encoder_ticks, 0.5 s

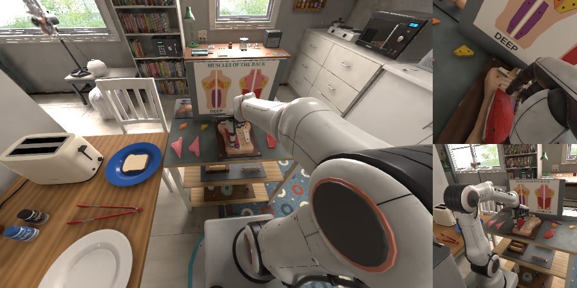R joints -2 -9 128 -14 29 2, 556 25 852, 0 -1 -100, 100 -4 0, 76, tips 21 0 177, 22 133 178, 9 63 92, -15 60 82, -31 59 74. Torso joints 328. Base. Camera 19 149 1392, 66 -6 -75, -9 -100 0
2028,1942,3499,1885,2378,2071,76,21,0,177,22,133,178,9,63,92,-15,60,82,-31,59,74,328,0,0,2048

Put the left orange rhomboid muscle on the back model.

2001,1979,3436,1949,2412,1921,72,21,6,177,22,129,178,9,61,106,-15,57,94,-30,55,84,327,0,0,2048
